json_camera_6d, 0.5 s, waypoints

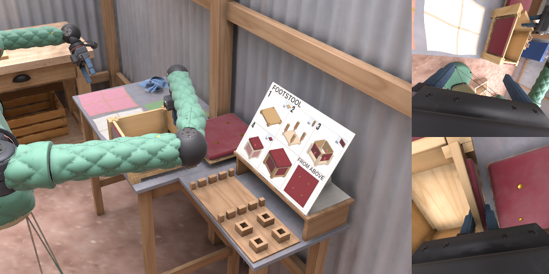R -111 -65 1908, 0 85 53, 90 -24 38, 21. L -508 -268 2029, 43 90 -1, 37 -19 -91, 110. Base. Camera 1103, 1 -85 -53
{"right": {"position": [-0.111, -0.065, 1.908], "rotation": [-0.446, -0.479, 0.756, 0.895, -0.235, 0.379], "gripper": 0.021}, "left": {"position": [-0.508, -0.268, 2.029], "rotation": [0.825, -0.382, 0.417, 0.372, -0.188, -0.909], "gripper": 0.110}, "base": [0.000, 0.000, 0.000]}

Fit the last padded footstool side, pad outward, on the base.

{"right": {"position": [-0.111, -0.054, 1.915], "rotation": [-0.446, -0.478, 0.756, 0.895, -0.235, 0.379], "gripper": 0.000}, "left": {"position": [-0.508, -0.268, 2.029], "rotation": [0.825, -0.382, 0.417, 0.372, -0.188, -0.909], "gripper": 0.110}, "base": [0.000, 0.000, 0.000]}
